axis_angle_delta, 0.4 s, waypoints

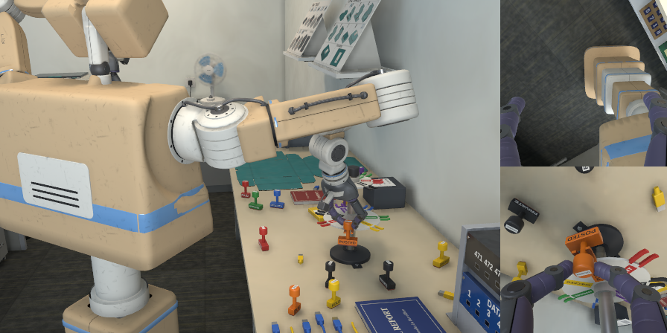R 427 -369 140, 41 -8 -91, 19 98 0, 18, tips 0 -18 146, 0 17 146. L 266 249 413, 0 0 -100, 0 -100 0, 126, tips 0 75 146, 0 -74 147. Base. Camera -649 -728 635, 82 49 -29, 50 -86 -3

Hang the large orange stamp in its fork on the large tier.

right position: 1.0 0.2 -0.9; rotation: 0.24 -0.89 0.38 0.1; gripper: 0.3; thumb: 0.0 0.4 -0.1; index: 0.0 -0.6 -0.2
left position: 0.0 0.0 0.0; rotation: -0.99 -0.12 -0.01 0.1
base: 0.0 0.0 0.0
